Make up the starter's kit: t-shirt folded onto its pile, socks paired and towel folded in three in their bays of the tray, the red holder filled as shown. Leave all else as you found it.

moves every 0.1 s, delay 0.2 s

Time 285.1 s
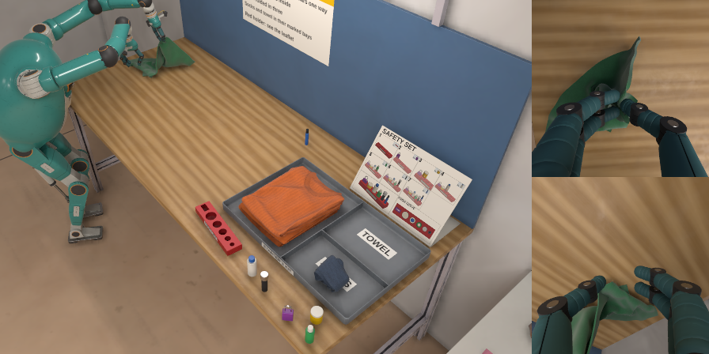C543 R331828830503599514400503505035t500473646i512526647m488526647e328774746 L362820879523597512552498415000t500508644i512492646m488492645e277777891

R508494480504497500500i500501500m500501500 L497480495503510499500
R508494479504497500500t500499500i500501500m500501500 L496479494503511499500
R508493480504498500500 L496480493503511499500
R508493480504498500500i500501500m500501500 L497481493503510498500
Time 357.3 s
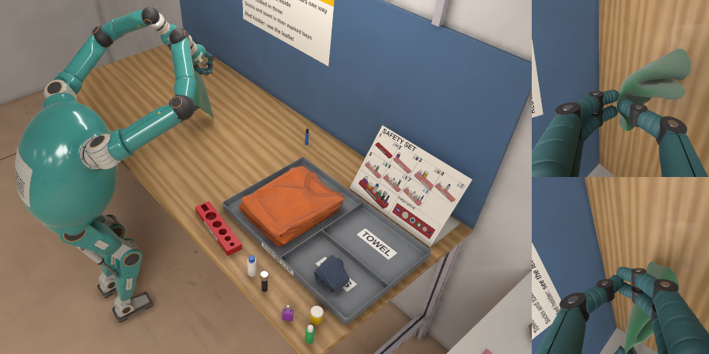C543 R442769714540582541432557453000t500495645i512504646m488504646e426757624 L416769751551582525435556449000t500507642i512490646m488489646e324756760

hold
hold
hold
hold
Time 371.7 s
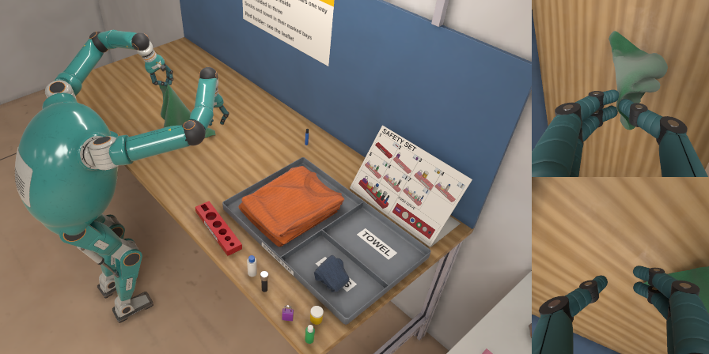C543 R448820690507600506402505519032t500475646i512524647m488524647e435777613 L390801735530594515429533438000t500507642i512490646m488489646e315768769

R491512512498505503500 L490508507499500501500
R491511512498504502500i500501500 L490507507
R491510512498504502500 L491507506499499501500
R493510510499504502500 L493506505
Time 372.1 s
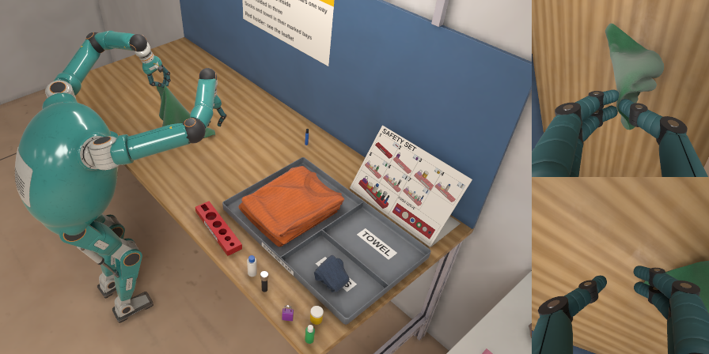C543 R444825695503600502404502527034t500474646i512525647m488525647e434780620 L386804739529595514429531437000t500507642i512490646m488489646e310770771

R494508508499503502500 L495504504
R496505506499502501500 L496503503
R498502503
hold
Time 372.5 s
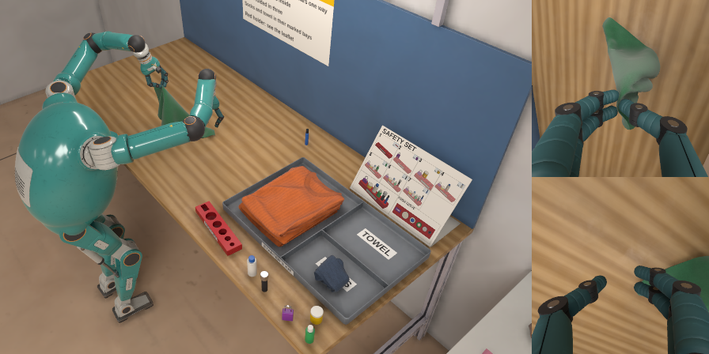C543 R441829700500600500405500532035t500474646i512526647m488525647e433782625 L383806741528595514429530436000t500507642i512490646m488489646e307771773

hold
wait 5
R499503504500498500500
R498506508500496500500
R496510513500494500500
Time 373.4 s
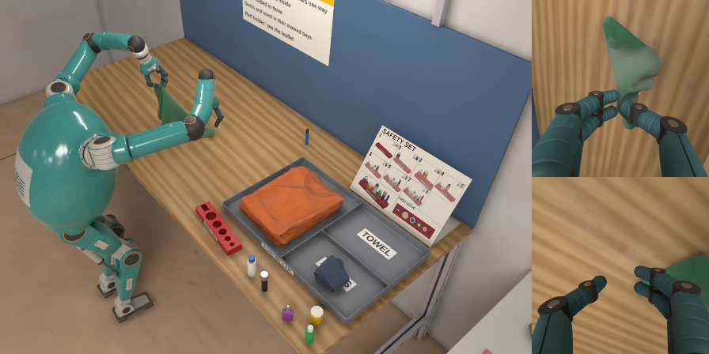C543 R441829700500600500405500532035t500474646i512526647m488525647e433782626 L383807741528595514429530436000t500507642i512490646m488489646e306771773

R495512516500492500500
R494513518500491500500
R495513518501491500500
R495514519501491500500
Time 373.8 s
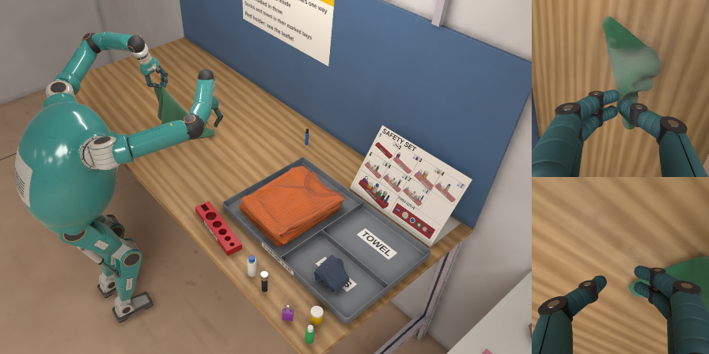C543 R439833705500600500403500523035t500474646i512526647m488525647e432784631 L383807741528595514429530436000t500507642i512490646m488489646e306771773

R494514519500491500500
R494514519500491499500
R495514519500491499500
R495514519500491500500
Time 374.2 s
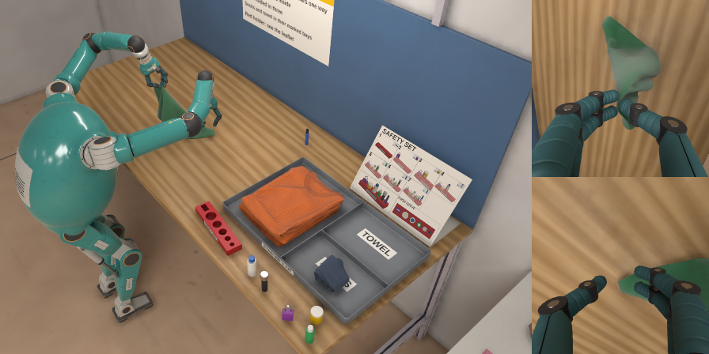C543 R437839714499600500400499509035t500474646i512526647m488525647e428787639 L383807741528595514429530436000t500507642i512490646m488489646e306771773

R494513519501491500500
R495512517501491500500
R496512515500492500500
R497509512500494499500
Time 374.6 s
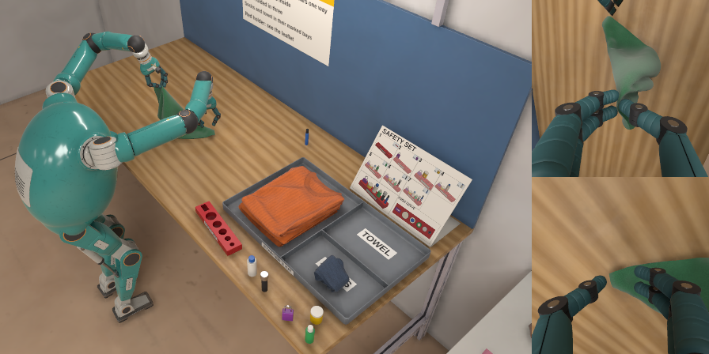C543 R435845722500600500400500495035t500474646i512526647m488525647e423790648 L383807741528595514429530436000t500507642i512490646m488489646e306771773

R497505508501496499500
R499502504
R500501501 L500500500
hold
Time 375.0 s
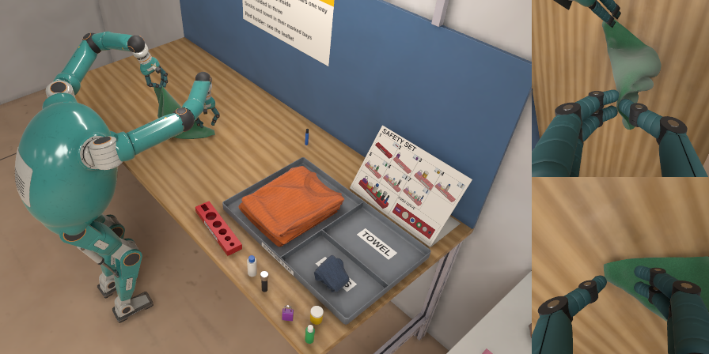C543 R433849727500600500401500486035t500474646i512526647m488525647e419792654 L383807741528595514429530436000t500507642i512490646m488489646e306771773

hold
hold
R500504500500499500500t500499500m500501500
R499508500500498500500
R499513501500497500500
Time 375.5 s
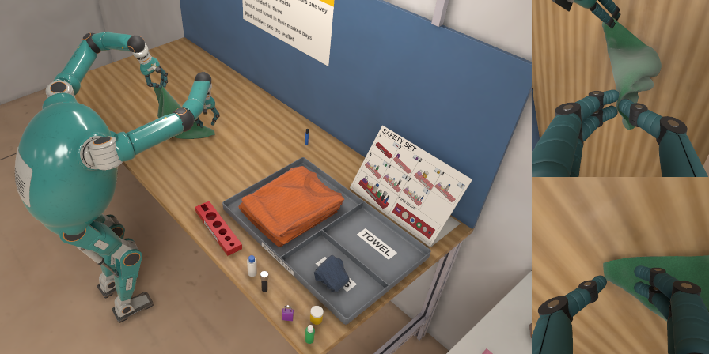C543 R433849728500600500401500485035t500474646i512526647m488525647e419792654 L383807741528595514429530436000t500507642i512490646m488489646e306771773

R498516502500496500500i500501500
R498518502500495500500
R498519502500495500500
R499518502500495500500
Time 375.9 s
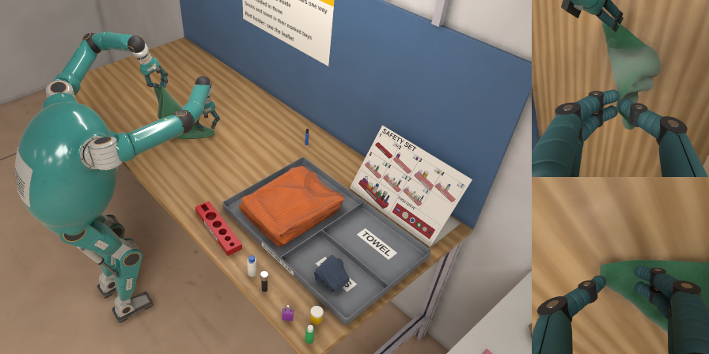C543 R432855728500600500402500480036t500473646i512526647m488526647e419795654 L383807741528595514429530436000t500507642i512490646m488489646e306771773

R499516502500496500500t500499500m500501500
R499512501500497500500
R499508501500498500500
hold
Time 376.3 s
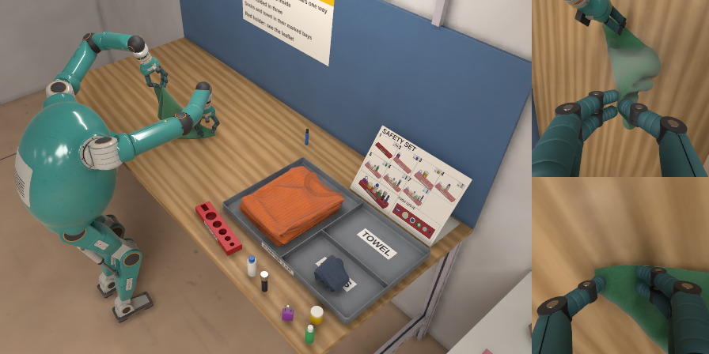C543 R432863729500600500404500473037t500472646i512526647m488526647e417799656 L383807741528595514429530436000t500507642i512490646m488489646e306771773

R500502500
Rm500501500
R500501500i500501499
Rt500500499
R500502500m500501500
R500504500
Rm500501500
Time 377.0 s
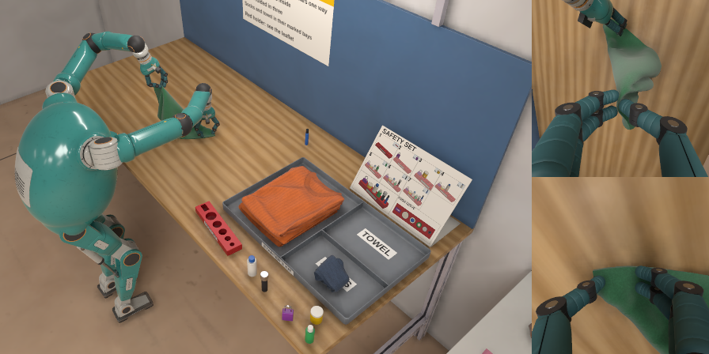C543 R432864729500600500404500472037t500472645i512527646m488527646e417800656 L383807741528595514429530436000t500507642i512490646m488489646e306771773

R500504500
Ri500500501
Rt500502500i500499500m500499500
Rt500504500i500497500m500497500
hold
R500504500t500503500i500497500m500497500
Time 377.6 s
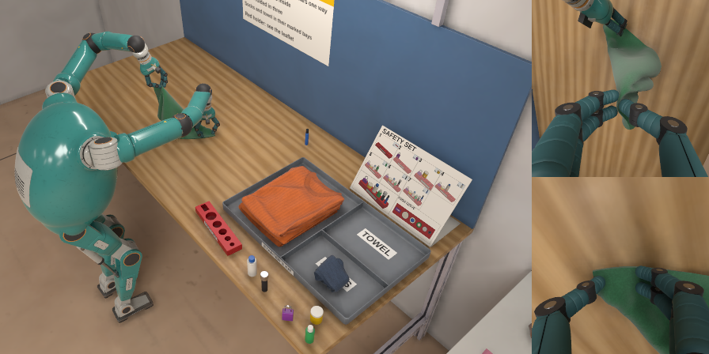C543 R432865729500600500404500472037t500473645i512527646m488527646e416801656 L383807741528595514429530436000t500507642i512490646m488489646e306771773

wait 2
Rt500499500m500499501
hold
Ri500501501m500500501
Rt500499501m500501501
Rt500502500i500498500m500499500
Rt500505499i500496499m500497500
hold
Rt500505499i500496499m500496500
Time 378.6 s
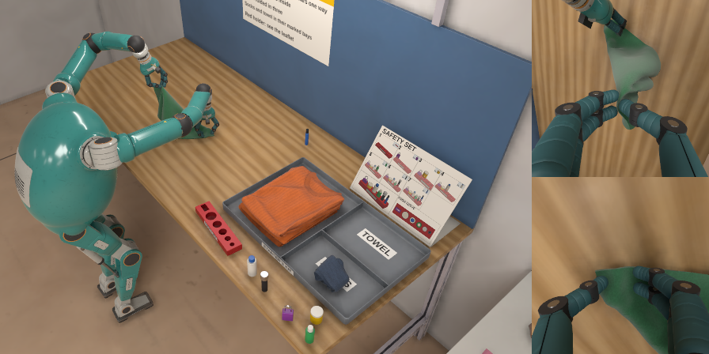C543 R432865729499600500404500472030t500476645i512523646m488524646e416801656 L383807741528595514429530436000t500507642i512490646m488489646e306771773

Rt500504500i500496500m500496500
R500504499t500506499i500495499m500495499
hold
Rt500502500i500497500m500497500
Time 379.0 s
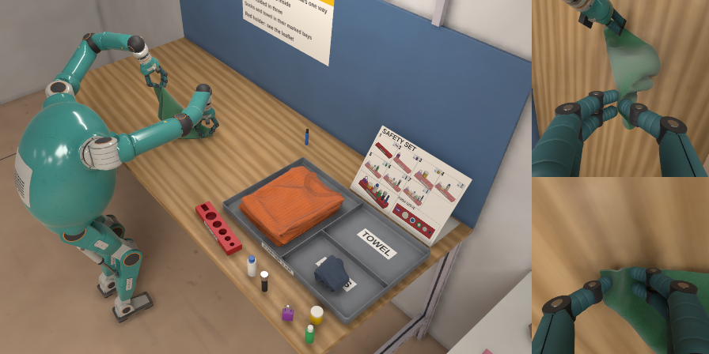C543 R431865729499600500404499472020t500482644i512519645m488520645e416801656 L383807741528595514429530436000t500507642i512490646m488489646e306771773

Rt500499501i500499501m500499501
Ri500500501
Rt500499501
Rt500501500i500499500m500499501
hold
Rt500504499i500496500m500496500
Rt500505498i500496499
Rt500508497i500493498m500493498
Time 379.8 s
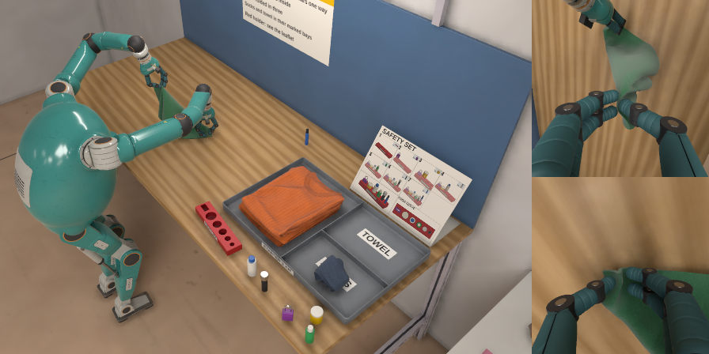C543 R431865729500600500404500472012t500485643i512515645m488516645e417801656 L383807741528595514429530436000t500507642i512490646m488489646e306771773

Rt500508497i500494498
R501503500t500507498i500494499m500493499
Rt500507498i500495499m500494499
Rt500509497i500493498m500492498
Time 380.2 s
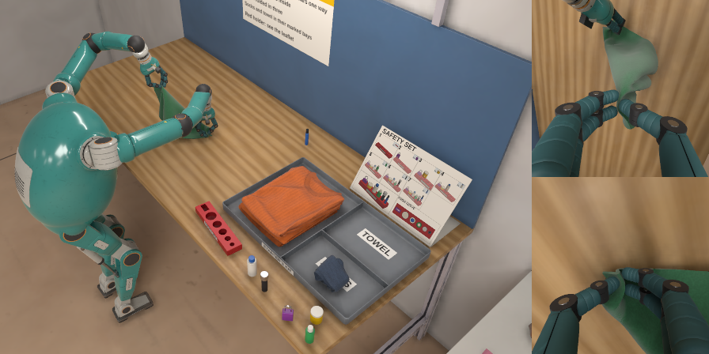C543 R432865729500600500404500472002t500491642i512510644m488511644e417801656 L383807741528595514429530436000t500507642i512490646m488489646e306771773

Rt500510496i500492497m500491497
Ri500492497
Rt500510495i500491497m500491497
Rt500513493i500489496m500488496
Rt500514493
Ri500489495m500488496
Ri500489495m500488495
Rt500515492m500487495
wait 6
R500500499500500499500 L500502504500499500500
R500496499 L499504508
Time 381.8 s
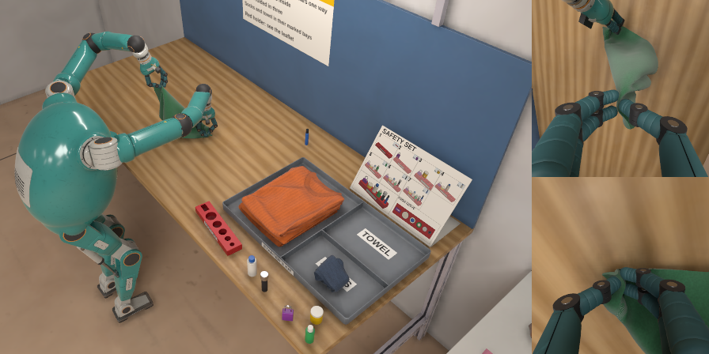C543 R432865729500600500404500472000t500493642i512507644m488510644e416801656 L383807741528595514429530436000t500507642i512490646m488489646e306771773

R500490500501500499500 L497507511499498499500
R500484500 L496509514499497498500
R499482499501500499500i500488495 L496510515500497498500e486502503
R499482499502500499500 L497510516500497498500
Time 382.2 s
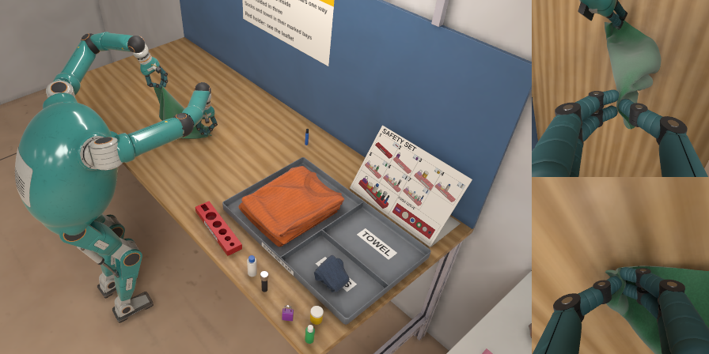C543 R432862729501600501404501472000t500493642i512507644m488509644e418800655 L382809745529595514431530434000t500507642i512490646m488489646e304772774

R500482500 L497511515500496498500
R500483500501500500500 L497513514499496499500
R500482500502501499500m500488495 L499512513499497498500
R500482499502501499500 L500512513500497498500
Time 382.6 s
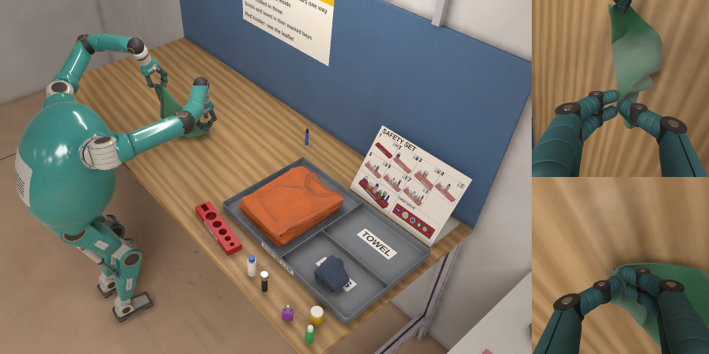C543 R431854729502600503404503472000t500493642i512507644m488509644e420795653 L381814751531594515436532431000t500507642i512490646m488489646e298774776

R500482500502502499500 L500512511500497498500
R501482500503503499500 L501512509500497498500
R500482500503502498500 L502513508500496498500
R500482501503502498500 L504513507500496498500
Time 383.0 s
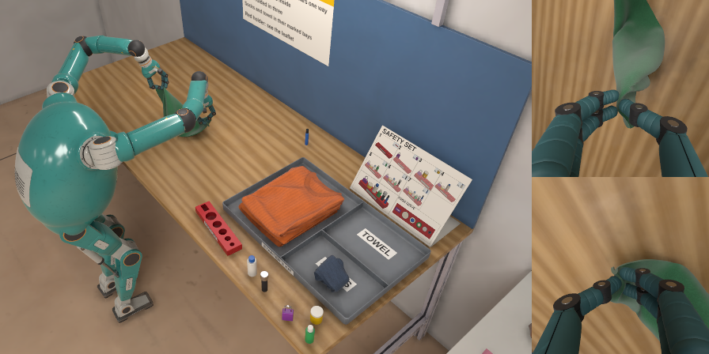C543 R431846729504600507403506475000t500493642i512507644m488508644e421791651 L381819757533593516440533427000t500507642i512490646m488489646e294777777

R501482501503503499500 L505513506499496498500
R501483501503503499500 L505513504499496497500
R501483501503503499500 L505513504499495497500
R500482501503502499500 L505514504499495497500
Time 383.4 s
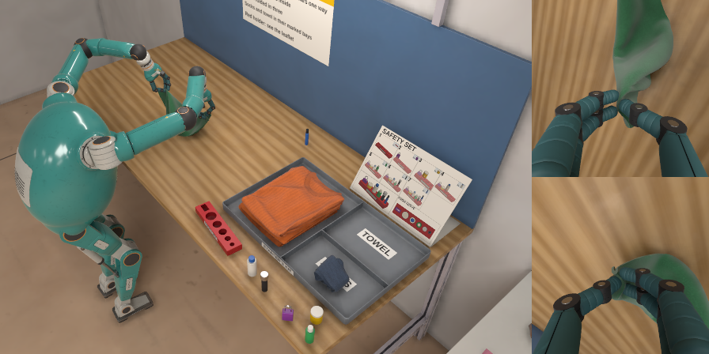C543 R432838729507599511403509479000t500493642i512507644m488508644e423787648 L383825760535592517446534423000t500507642i512490646m488489646e293779777

R500481501503502498500 L506514504499495497500
R501482501503503498500 L506515504499495497500
R502483501503503499500 L505515504499495497500
R502482502503502499500 L505515504499495497500
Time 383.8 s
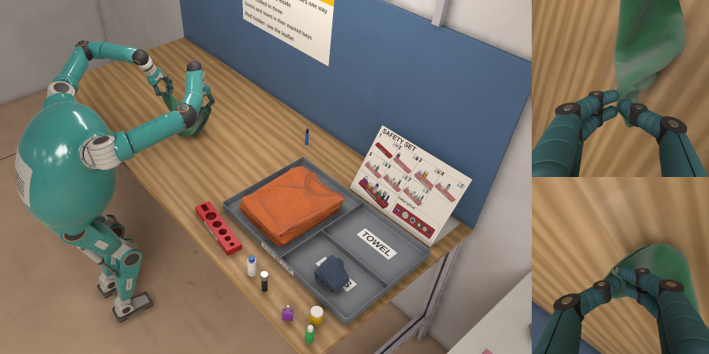C543 R432830730510598516402513483000t500493642i512507644m488508644e424783646 L385831761537591518453535419000t500507642i512490646m488489646e293783778

R501482502503502499500 L506515504499495496500
R501483502503503498500 L505515504499495496500
R501484502502503498500 L505514504499495497500
R501485502502502499500 L505513504499496498500
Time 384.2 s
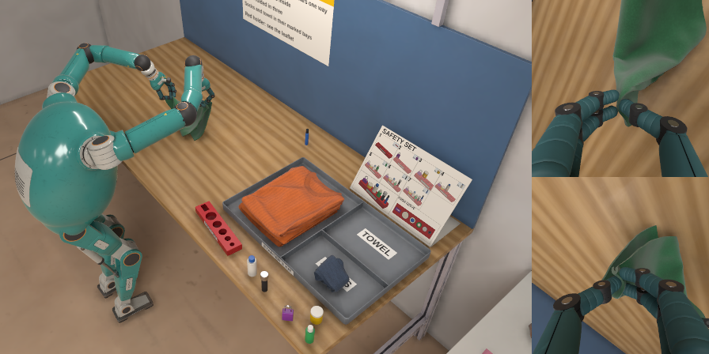C543 R433822731513597520402515487000t500493642i512507644m488508644e424779645 L388838763540589519461536415000t500507642i512491646m488489646e294786778

R501489501502501499500 L503510503500497498500
R501492500501501499500 L502507502500498498500
hold
R500499501
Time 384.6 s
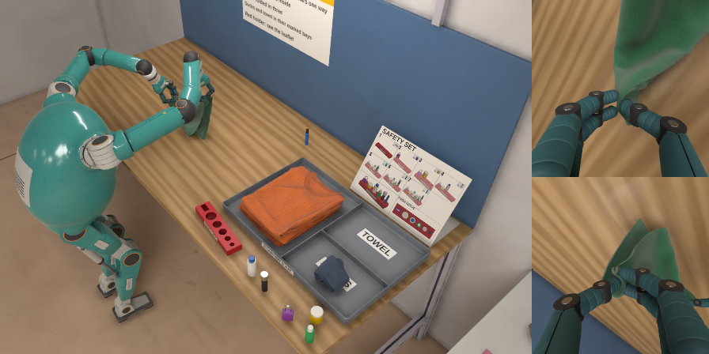C543 R433816731515596523402518490000t500493642i512507644m488508644e424776645 L390842765542588521467536413000t500507642i512491646m488489646e294790778

hold
hold
hold
Lt500489495i500511495m500512495
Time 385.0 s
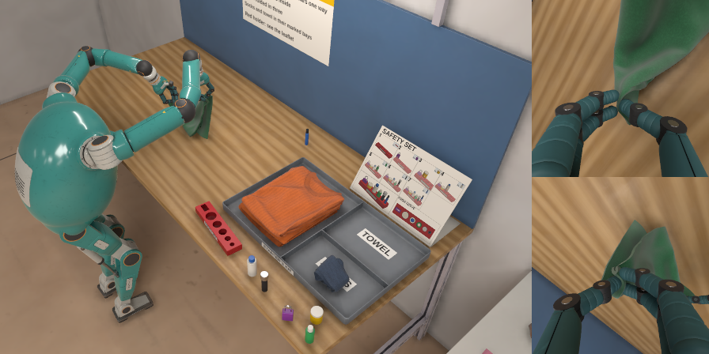C543 R433815732515596523402518491000t500493642i512507644m488508644e423776645 L390843765543588521468536412000t500507642i512491646m488489646e294790778

Lt500500499i500501498m500502498
Lt500511502i500492500m500493500
Lt500514503i500490501m500491501
Lt500514503i500490501m500491501
Lt500507502i500495501m500495501
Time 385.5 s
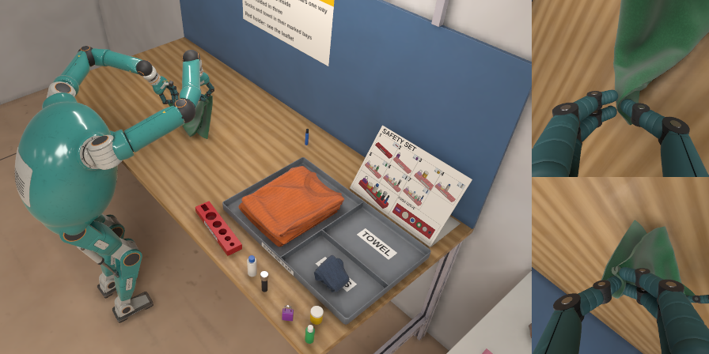C543 R433815732515596523402518491000t500493642i512507644m488508644e423776645 L390843765543588521468536412008t500512643i512487645m488487645e294790778

Lt500502500
Lt500499500
hold
hold
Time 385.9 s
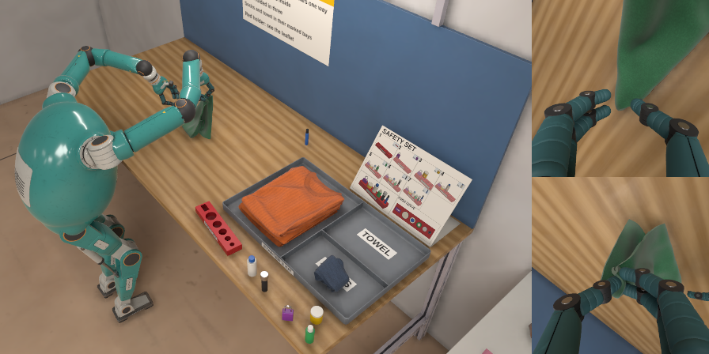C543 R433816732515596523402518491000t500493642i512507644m488508644e423776645 L390843765543588521468536412024t500521645i512480646m488480647e294790778

R500497500501501500500 L497498500499499500500t500501500
R500495501502502500500 L494496501499498498500i500499500m500499500
R500492503503503500500 L490493503499497496500
R500490504503504501500 L487490504498496495500t500502500i500498500m500498500
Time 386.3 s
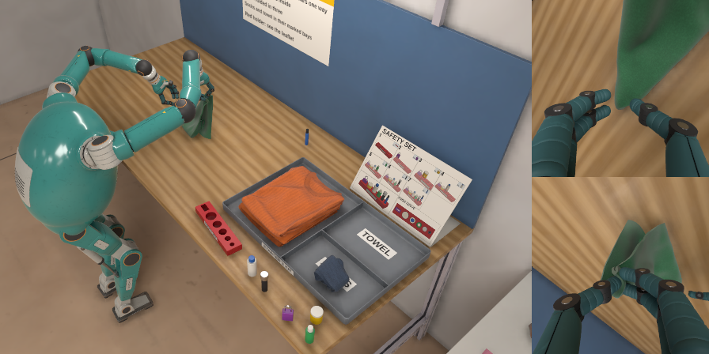C543 R433815732516596523402518492000t500493642i512507644m488508644e424775645 L389842765543588521469536412024t500521645i512480646m488480647e294790778

R501487504503504501500 L485489504497496495500m500498500e479489499
R501487504503504500500 L485490504497495495500t500503500i500497500m500497500
R501487504503504500500 L486489504498495495500t500502500i500498500
R500488504503504500500 L487489504498495495500t500502500i500497500m500497500
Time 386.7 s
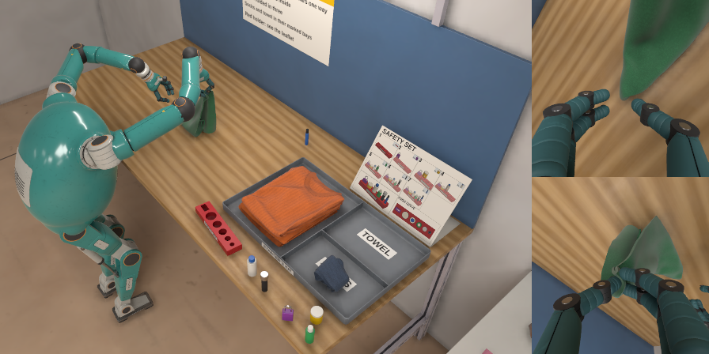C543 R433810733516595527402517498000t500493642i512506644m488509645e423774645 L383838767548585521477535409028t500523645i512478647m488478647e285787778

R500488504503504500500 L488489503497495494500
R501488505504505500500 L489490501497496494500t500502500i500498500m500498500
R501487505504505501500 L491490500498496495500
R501487504503504501500 L493490499498495495500t500502500i500498500m500499500
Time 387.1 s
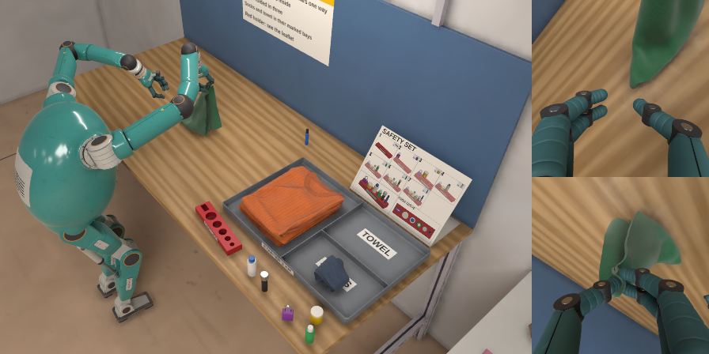C543 R434805735518594530402517505000t500493642i512506644m488509645e422771645 L378833768553582521487533406033t500525645i512476647m488475647e276783777

R501488504503504500500 L494490498497495495500i500499500m500499500
R500488504503504500500 L495490498496496495500
R500487504504504500500 L495490497496496495500
R501487504504504500500 L495490497496496495500t500501500i500499500m500499500
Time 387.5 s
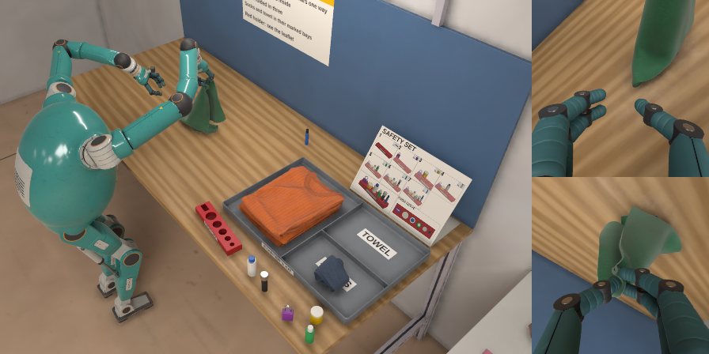C543 R434799737519592534402516513000t500493642i512506644m488509645e421769646 L375829768558578522496530405036t500527645i512474647m488474647e269780776

R501488504503504500500 L496490497496496495500
R500488504503505501500 L497490497496496495500t500501500m500499500
R500488504503505501500 L496491497496496495500
R501488504503504500500 L496491497496496495500t500501500i500499500m500499500
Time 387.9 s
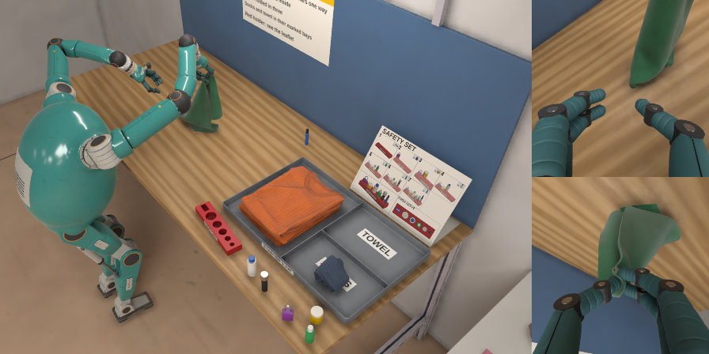C543 R434794739521590537403515520000t500493642i512506644m488509645e420767646 L373824766563575521504524403038t500528645i512473647m488473647e264777774

R501488504503504500500 L496491497497496495500
R501488504504504500500 L497491497496496495500m500499500
R501487505504504500500 L497491498496496495500
R501487504503505500500 L497491498496496495500t500501500i500499500
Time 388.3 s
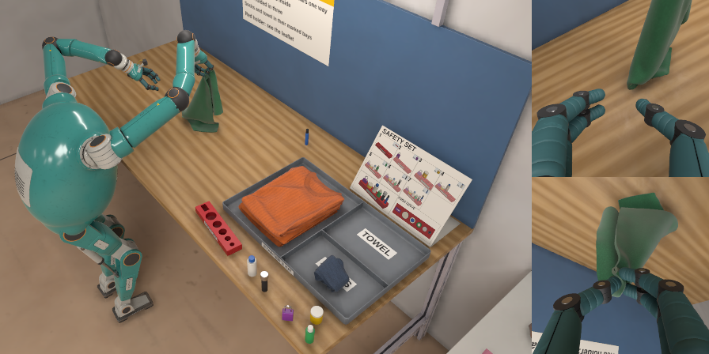C543 R434788741523589540405513527000t500493642i512506644m488509645e418764647 L371820765567571521512517402039t500529645i512473647m488473647e260775772

R500488504503505500500 L497491497496496495500
R500488504503504501500 L498491497496496495500m500499500
R501487504504504501500 L499491498496496495500
R500488504504504500500 L499491497496496495500
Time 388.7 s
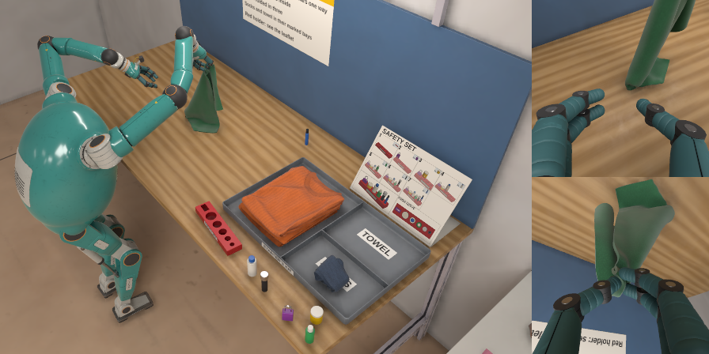C543 R435783743526587543407511534000t500493642i512506644m488509645e416762648 L370816764571567521519510402040t500529645i512472647m488472647e256773770

R500489504503504500500 L499492497497496495500
R500490504502504500500 L499493498497496495500i500499500
R501492503502503500500 L500495499
R501494502 L500497499498499498500
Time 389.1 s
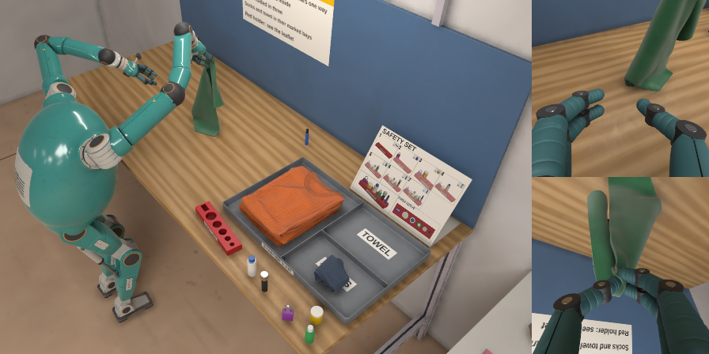C543 R435778745528585545409509540000t500493642i512506644m488509645e415760650 L370812763574563522526503403041t500530645i512472647m488472647e254771768

R501497501501501500500 L500498500499499499500
hold
hold
hold
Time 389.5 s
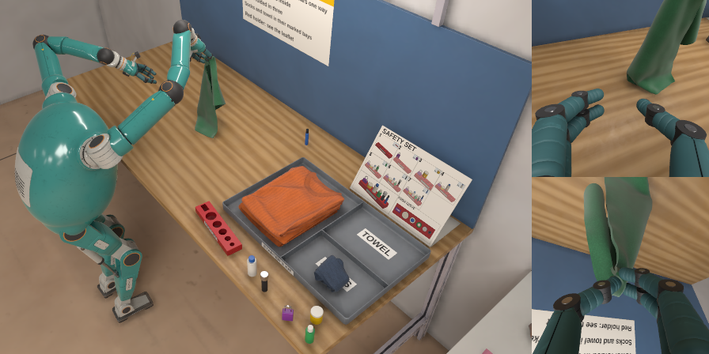C543 R435775745529584546410508542000t500493642i512506644m488509645e413758651 L370811763576562522528500404041t500530645i512471647m488472647e253770768

hold
hold
hold
hold
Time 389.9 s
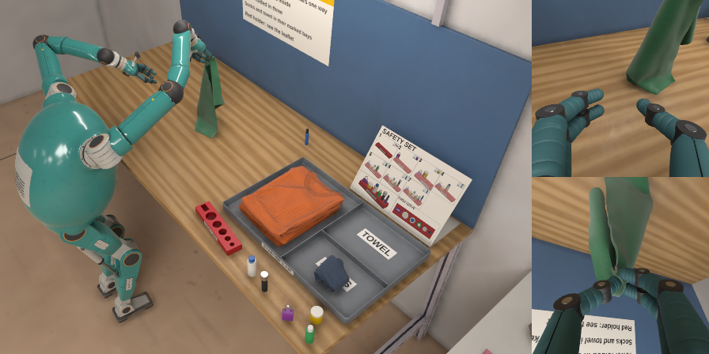C543 R435775745529584546410508542000t500493642i512506644m488509645e413758650 L370811763575562522528500404041t500530645i512471647m488472647e253770768

hold
hold
hold
hold
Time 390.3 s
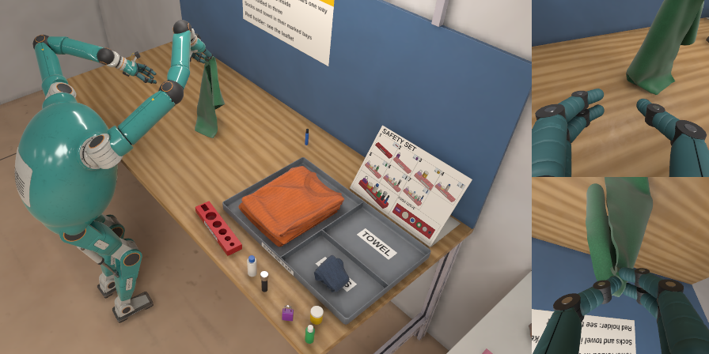C543 R435775745529584546410508542000t500493642i512506644m488509645e413758650 L370811763575562522528500404041t500530645i512471647m488472647e253770768

hold
hold
hold
hold
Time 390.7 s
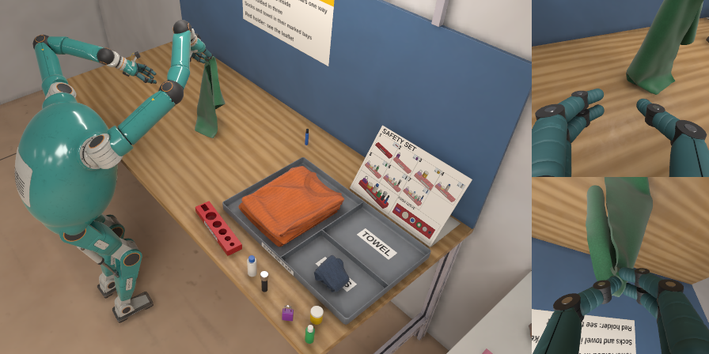C543 R435775745529584546410508542000t500493642i512506644m488509645e413759650 L370811763575562522528500404041t500530645i512471647m488472647e253770768

hold
hold
R500498499499498499500
R501496498498495497500 L500499500
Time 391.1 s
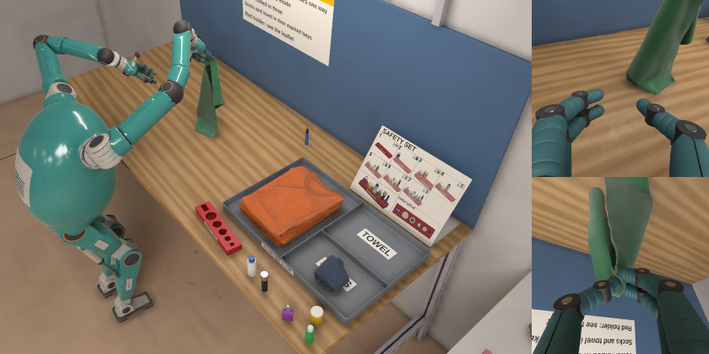C543 R435775745529584546410508542000t500493642i512506644m488509645e413758650 L370811763575562522528500404041t500530645i512471647m488472647e253770768

R502493497498493495500 L499497500500501499500
R503491496497491494500 L499496501
R503490496496490494500t500515492 L499497501499501500500
R503490497496490494500 L499497501499502500500
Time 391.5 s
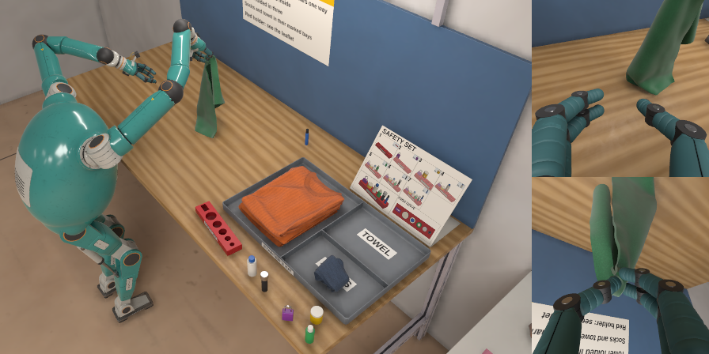C543 R436773744530584546407514534000t500493642i512506644m488508645e413758650 L369810763576561522527500404041t500530645i512471647m488472647e252770767

R503490496496490493500 L498496501
R503490496496490493500m500488495 L498496501500501499500
R503490496496489493500 L499496501500501499500
R502491496496489493500 L499497501
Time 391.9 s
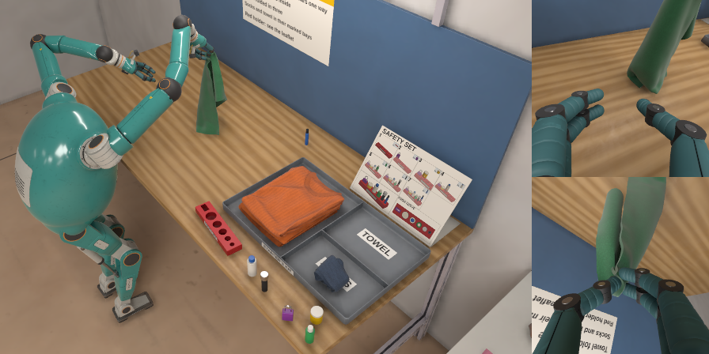C543 R437769743531584545405525518000t500493642i512506644m488508645e412755650 L369808763577561520526499403041t500530645i512471647m488472647e251769766

R503491496496490493500 L499497501499501500500
R503491496496490493500 L499497501500502500500
R502492497496489493500 L498497501500502500500
R503492497496489493500 L498496501
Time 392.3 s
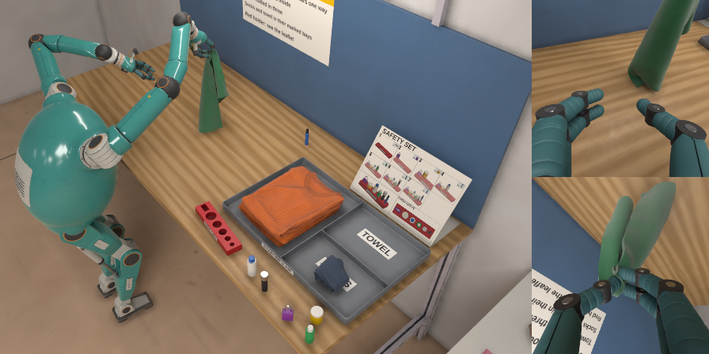C543 R439764741532583545407537499000t500493642i512506644m488507645e410752649 L368807764577561518523498403041t500530645i512471647m488472647e249767765

R503493497495490493500 L499496501499501499500
R502494497495490493500m500488495 L499496501
R502494497496490493500 L498497502500501500500
R502493497496489493500 L498497501500502500500
